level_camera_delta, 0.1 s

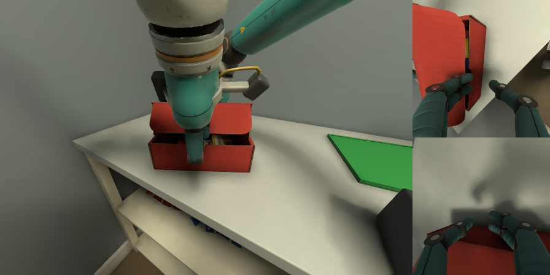R -11 180 454, -32 91 27, 94 34 -3, 26, tips 0 -22 146, 12 21 147, -12 20 146. L -14 127 219, 1 88 47, -2 47 -88, 29, tips 0 22 146, 12 -23 147, -12 -23 147. Base. Head 0 28. Camera 1065, 0 47 88, 100 0 0

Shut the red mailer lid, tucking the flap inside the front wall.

R499501499500501500499t500499500i500500500m500500500 L501508515500500500505t500501500i500494501m500496500 E500500
